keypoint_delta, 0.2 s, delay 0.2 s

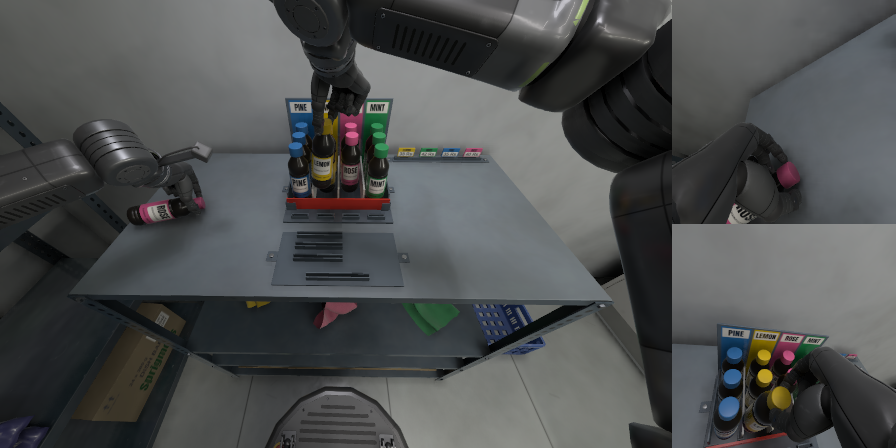R -21 184 424, -23 96 15, 50 -1 87, 12, tips 14 27 124, 15 65 125, 7 45 63, -10 43 56, -22 41 51. L -334 363 402, -1 100 3, 31 3 -95, 23, tips 15 -20 124, 15 -74 126, 6 -44 74, -10 -40 66, -22 -39 59. Base. Head 2 40. Camera 1291, 0 74 67, 100 0 0

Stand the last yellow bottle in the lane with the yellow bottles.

R500505500506500512493500491t503516495i503484495m500500500r500500500l501499501 L500500500502499496499499505t500500500i500500500m500500500r500500500l500500500
